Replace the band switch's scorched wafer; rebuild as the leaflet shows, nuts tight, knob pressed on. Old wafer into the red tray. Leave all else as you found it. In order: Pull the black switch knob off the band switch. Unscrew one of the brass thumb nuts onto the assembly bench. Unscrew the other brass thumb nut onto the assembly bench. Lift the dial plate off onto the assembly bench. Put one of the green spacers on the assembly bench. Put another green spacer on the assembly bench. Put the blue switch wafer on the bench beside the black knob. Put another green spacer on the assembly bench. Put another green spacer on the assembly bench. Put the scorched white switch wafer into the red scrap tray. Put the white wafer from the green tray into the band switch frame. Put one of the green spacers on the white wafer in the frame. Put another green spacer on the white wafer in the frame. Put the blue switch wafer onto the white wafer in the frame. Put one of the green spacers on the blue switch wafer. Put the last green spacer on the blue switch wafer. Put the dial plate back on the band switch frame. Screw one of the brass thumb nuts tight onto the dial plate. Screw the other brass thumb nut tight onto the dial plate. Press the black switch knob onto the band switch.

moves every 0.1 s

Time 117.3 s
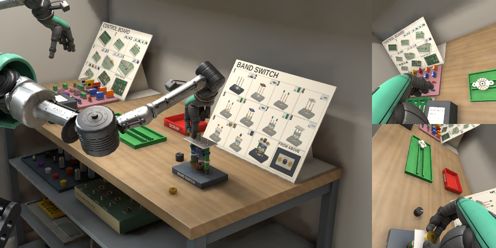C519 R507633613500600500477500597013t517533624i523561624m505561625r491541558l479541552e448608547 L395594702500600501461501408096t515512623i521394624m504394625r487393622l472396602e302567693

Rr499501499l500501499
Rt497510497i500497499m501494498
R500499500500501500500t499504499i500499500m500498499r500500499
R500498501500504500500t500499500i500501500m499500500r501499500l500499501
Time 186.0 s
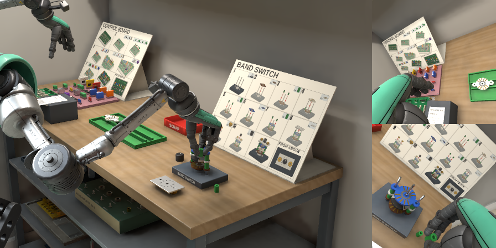C519 R511635578500600500578500563004t515535624i524553625m506555626r490542556l478541551e427625532 L394594702500600501461501408096t515512623i521394624m504394625r487393622l472396602e302567693

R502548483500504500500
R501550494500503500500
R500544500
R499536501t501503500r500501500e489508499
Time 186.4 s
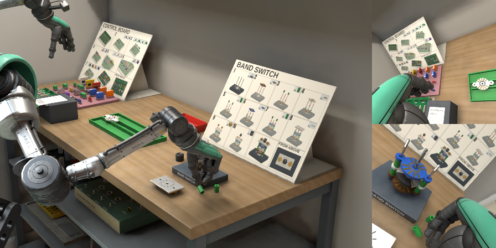C519 R512653576500600500580500560000t514541623i523551624m506552624r490542556l478541551e420632531 L395594702500600501461501408096t515512623i521394624m504394625r487393622l472396602e302567693

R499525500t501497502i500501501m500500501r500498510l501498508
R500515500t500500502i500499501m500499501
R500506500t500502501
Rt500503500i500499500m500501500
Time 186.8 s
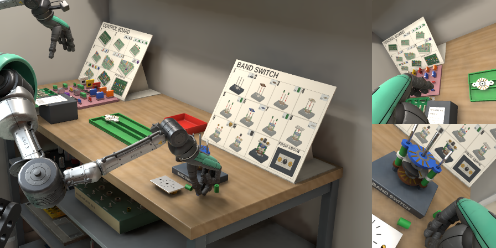C519 R512660576500600500580500561000t515540625i523551625m506551625r490540566l479539559e418634531 L395594702500600501461501408096t515512623i521394624m504394625r487393622l472396602e302567693

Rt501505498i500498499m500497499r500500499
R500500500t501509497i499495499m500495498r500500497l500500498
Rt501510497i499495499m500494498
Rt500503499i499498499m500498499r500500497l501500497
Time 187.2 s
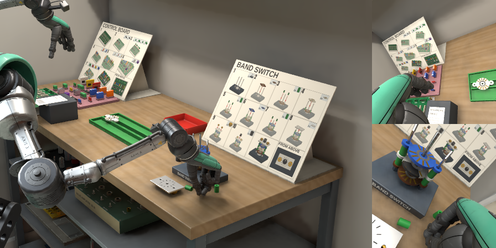C519 R512661576500600500580500561000t515542624i524550626m506550625r490540564l479539557e418634531 L395594702500600501461501408096t515512623i521394624m504394625r487393622l472396602e302567693

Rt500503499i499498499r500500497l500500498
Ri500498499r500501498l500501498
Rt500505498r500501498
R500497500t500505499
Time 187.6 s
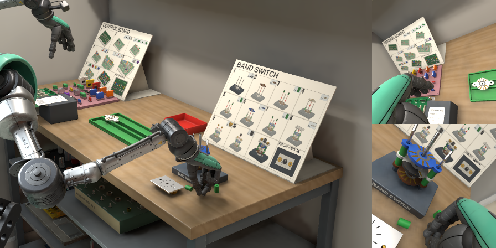C519 R512661576500600500580500561000t515542624i524550625m506550625r490541561l479540555e418634531 L395594702500600501461501408096t515512623i521394624m504394625r487393622l472396602e302567693

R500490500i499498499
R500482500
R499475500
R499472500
